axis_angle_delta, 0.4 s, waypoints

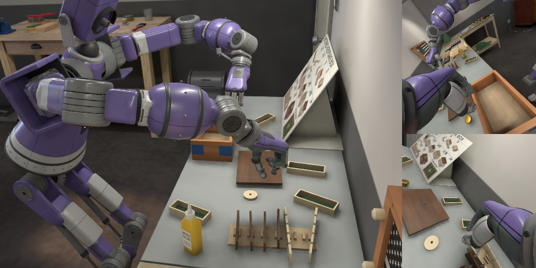R 652 -213 972, 4 5 -100, 84 54 6, 5, tips 15 32 124, 15 61 126, 6 44 75, -10 40 66. L 513 98 999, -8 -4 -100, -1 100 -4, 22, tips 15 -29 124, 24 -65 125, 6 -66 125, -10 -40 66. Base. Camera 688 -1031 1507, -22 86 -46, 98 21 -6

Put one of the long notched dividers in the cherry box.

right position: 6.2 -6.2 -1.2; rotation: -0.01 -0.09 -1.00 26.2; gripper: 0.5; thumb: 0.0 0.0 0.0; index: 0.0 0.1 0.0; middle: 0.0 0.0 0.0; ring: 0.0 0.0 0.0
left position: 0.0 0.0 0.0; gripper: 2.2; thumb: 0.0 0.0 0.0; index: 0.0 -0.1 0.0; middle: 0.0 0.0 0.1; ring: 0.0 -0.1 -0.1
base: 0.0 0.0 0.0
